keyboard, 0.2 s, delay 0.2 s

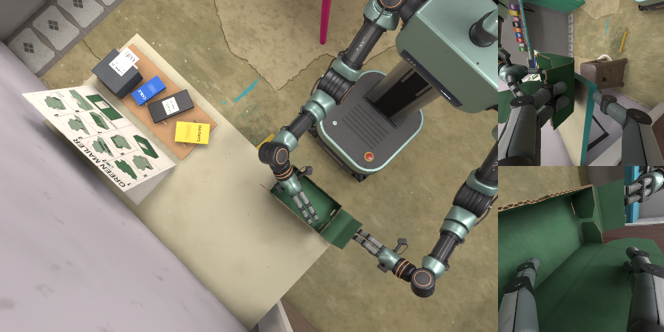R 182 1402 44, 44 63 -64, 29 -77 -57, 126, tips 0 -73 147, 12 74 146, -12 73 147. L 370 1428 -61, -65 55 53, 40 84 -38, 37, tips 0 26 145, 12 -29 148, -12 -25 147. Base. Camera 2337, 0 99 13, 100 0 0

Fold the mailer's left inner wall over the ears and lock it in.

R> middle 0 1 0 L> a3 f16 w8 i1 j1 x1 index 0 1 0
